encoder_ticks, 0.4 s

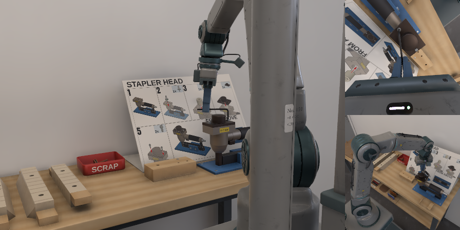R joints 30 15 11 101 3 63 -74, 506 -147 181, 4 9 -100, -80 60 2, 3. Torso joints 416. Camera -391 457 355, 87 -47 -18, -48 -88 -3
2392,2224,2177,3195,2080,2769,1210,3,416

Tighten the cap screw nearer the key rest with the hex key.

2348,2252,2107,3153,2075,2741,1549,0,416
